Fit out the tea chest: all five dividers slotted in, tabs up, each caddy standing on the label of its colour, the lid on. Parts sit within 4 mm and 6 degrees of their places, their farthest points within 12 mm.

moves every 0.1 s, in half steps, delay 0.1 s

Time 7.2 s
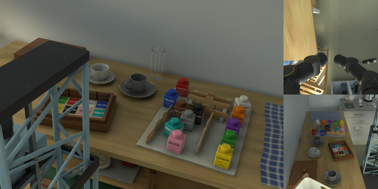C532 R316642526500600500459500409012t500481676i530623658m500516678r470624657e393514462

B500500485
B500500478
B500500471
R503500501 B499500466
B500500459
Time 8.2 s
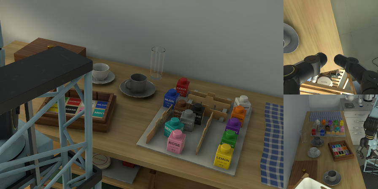C532 R350642552500600500436500423012t500481676i530623658m500516678r470624657e407514470

B500500430
B500500426
B500500422
B500500419
R502500499 B500500417
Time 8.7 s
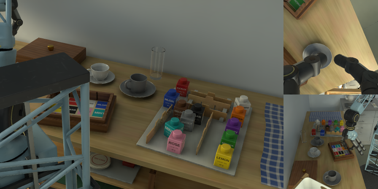C532 R389642568500600500418500442012t500481676i530623658m500516678r470624657e423514474

B500500416
B500500415
B500500414
B500500413
B500500414
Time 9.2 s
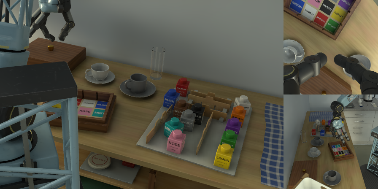C532 R437642572500600500405500469012t500481676i530623658m500516678r470624657e441514473

B500500415
B500500417
B500500418
B500500421
B500500424
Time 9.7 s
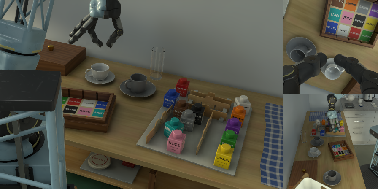C532 R483642563500600500400500498012t500481676i530623658m500516678r470624657e458514467

B500500427
B500500431
B500499435
R498498501 B500499440
B500499445
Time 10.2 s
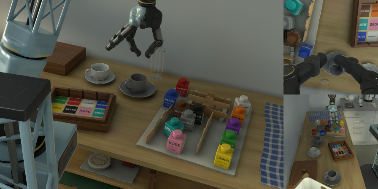C532 R517642546500600500402500522012t500481676i530623658m500516678r470624657e470514458

B500499451
B500499457
R498500501 B500499463
B500499469
B500499475
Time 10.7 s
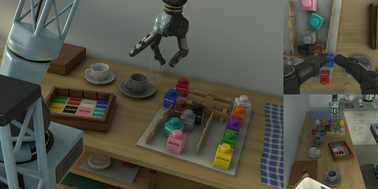C532 R536642532500600500407500536012t500481676i530623658m500516678r470624657e476514452

B500499482
B499499488
R498500501
hold
hold
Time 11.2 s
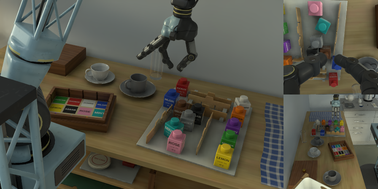C532 R540642527500600500408500540012t500481676i530623658m500516678r470624657e477514450

hold
R514508497 B500500500
R532520494501500504500
R560538488504500509500
R583552483506500517500
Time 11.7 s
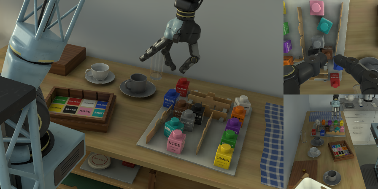C532 R546646526497600501408497539012t500481676i530623658m500516678r470624657e483517451

R599562479508498521500
R606568481510498522500
R604572481510498522500
R600574481510500520500
R586578484507500512500
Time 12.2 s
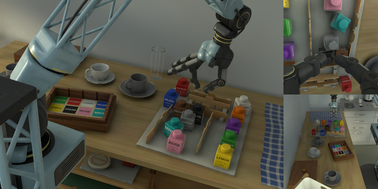C532 R571663522478597508410477537012t500481676i530623658m500516678r470624657e513534450

R570580486
R544568492
R522550496
R506528500
hold
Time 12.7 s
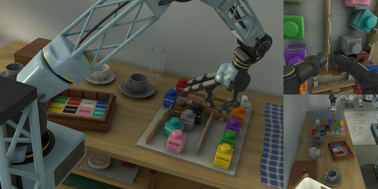C532 R582678520476597510411474537012t500481676i530623658m500516678r470624657e525546451

hold
hold
hold
R493512505
R487528511
R482552515500498500500
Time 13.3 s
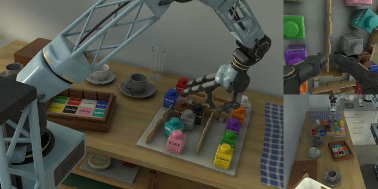C532 R581679520477597510411475537012t500481676i530623658m500516678r470624657e525547452

R483566517
R489570511
R495562504t500502500m500499501
R497548499500500500500t500505500m500496501
R500532500t500505500
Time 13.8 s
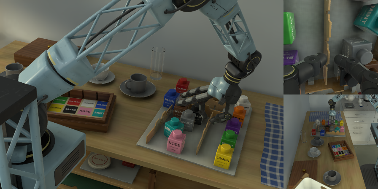C532 R578695523476597510410474536012t500482676i530623658m500516678r470624657e531554455

R500516500t500505500m500494500
Rt500505500m500494500
Rt500505500m500494500
Rt500502499i500501499m500495498
Rt500506497i500499501m500489494r500495504
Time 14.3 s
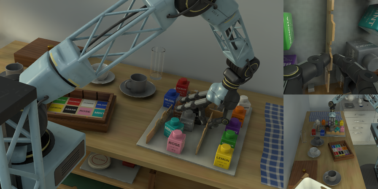C532 R578698523476597510410474536001t500487677i530623658m500511680r470624657e531555456

R500498500t500510495i500495505m500483491r500493506
R500482500t500511494i500491507m500483491r500493506
R500462500t500512495i500491507m500482492r500492506
R500428500i500492506r500492506
R496404501i500492505r500492506
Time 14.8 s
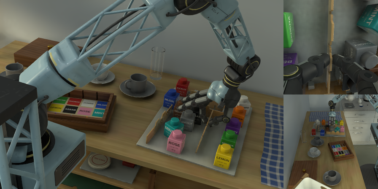C532 R578693523477597510410475536000t500488675i530614666m500509678r470615664e529552454

R474392506i500492505r500492505
R445402508i500493504r500492505
R410432511498506501500i500492504r500492505
R388466515500514500500i500493504r500492505
R373488517499530498500i500494503
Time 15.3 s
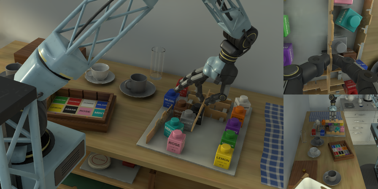C532 R565671525477597510411475539000t500488676i530602673m500509678r470604672e513535451

R371496515497546499500i500494503r500497501
R369498516497556499500
R370500518497558499500r500499500
R371498515497558497500i500498501r500497501
R371498515497556497500
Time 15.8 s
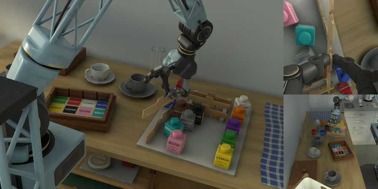C532 R533671529486598517435478573000t500488676i530596676m500510678r470599675e489520454

R377498515496552500500i500499500r500496502
R388498515496550500500
R400498513496546500500
R406498513498542501500
R413500512498538501500
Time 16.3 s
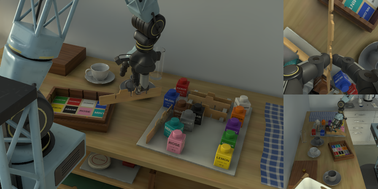C532 R504671533495598518473482595000t500488676i530594676m500509678r470595677e468513457

R416500511498536501500
R419500512496532501500
R421500511496532501500
R419502512498528501500
R403506514498520501500
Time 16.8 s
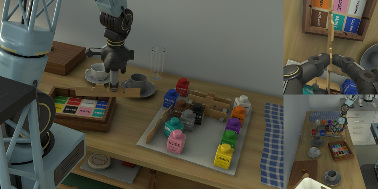C532 R483671536500599517503483599000t500488676i530594676m500510678r470594677e455510460

R390512515498512501500e470498511
R392524516e479504523
R406536513e482510537
R435542508e487512544
R465538505e498512539
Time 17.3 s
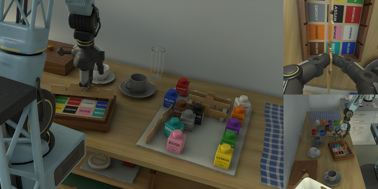C532 R458677539502599516510484598000t500488676i530594676m500510678r470594677e448512467

R492522501e504508522
Re505502507
hold
hold
R500502500
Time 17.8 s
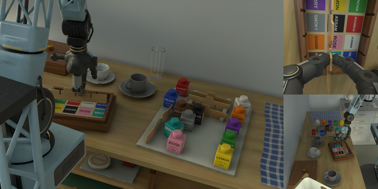C532 R455680540501599516510484598000t500488676i530594676m500510678r470594677e449513470

R498510501498502501500
R495520504497502503500
R497526503497502503500
R501528502
R500524500
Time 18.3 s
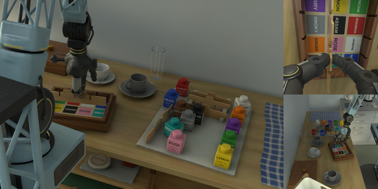C532 R455685540500599514512486598000t500488676i530594676m500510678r470594677e451515475

R498524501
R500522500
R501518497
R502510499
R500504500
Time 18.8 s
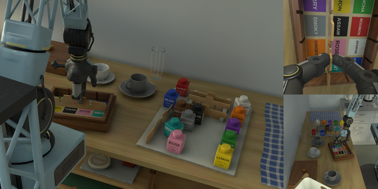C532 R455690540500599514512486598000t500488676i530594676m500510678r470594677e451518480

hold
hold
hold
R500514500
R500528500
R500536500
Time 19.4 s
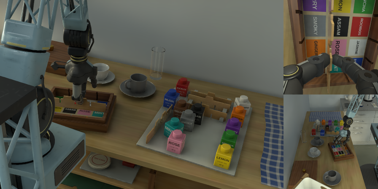C532 R455692540500599514512486598000t500488676i530594676m500510678r470594677e452519483

R500532500t500508496m500487494
R501520497t500503499m500495498
R502510499t500499500m500501500
R500502500
Rt500499500
